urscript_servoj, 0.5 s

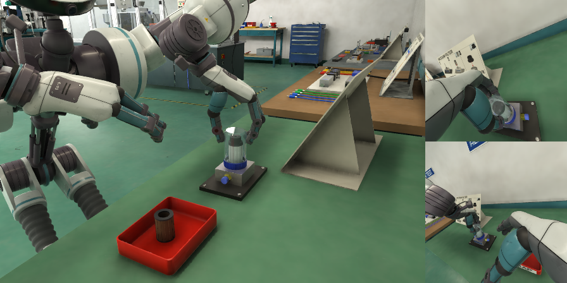R joints 149 70 -99 139 105 -35 59, 504 -42 202, -31 65 -69, 90 43 0, 119, tips 22 -14 152, 30 130 154, 6 130 154. L joints -5 132 53 139 82 -91 126, 564 217 121, -2 0 -100, -71 -70 1, 46, tips 21 -26 153, 34 -92 154, 9 -91 154. Torso joints 279. Camera 1020 -345 393, -64 68 -37, 73 68 -2
servoj([2.5982, 1.2204, -1.7345, 2.4290, 1.8274, -0.6191, 1.0287]) # right
rq_move(0) # right
set_thumb([0.022, -0.014, 0.152]) # right
set_index([0.030, 0.130, 0.154]) # right
set_middle([0.006, 0.130, 0.154]) # right
servoj([-0.0947, 2.2966, 0.9241, 2.4309, 1.4372, -1.5892, 2.2027]) # left
rq_move(157) # left
set_thumb([0.021, -0.026, 0.153]) # left
set_index([0.034, -0.092, 0.154]) # left
set_middle([0.009, -0.091, 0.154]) # left
set_torso([0.279])

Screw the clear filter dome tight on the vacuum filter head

servoj([2.5985, 1.2212, -1.7338, 2.4282, 1.8303, -0.6209, 1.0256]) # right
set_thumb([0.022, -0.013, 0.152]) # right
servoj([-0.0607, 2.0151, 0.9032, 2.4831, 1.2663, -1.2431, 1.4183]) # left
rq_move(189) # left
set_thumb([0.024, -0.057, 0.145]) # left
set_index([0.032, -0.075, 0.151]) # left
set_middle([0.008, -0.075, 0.149]) # left
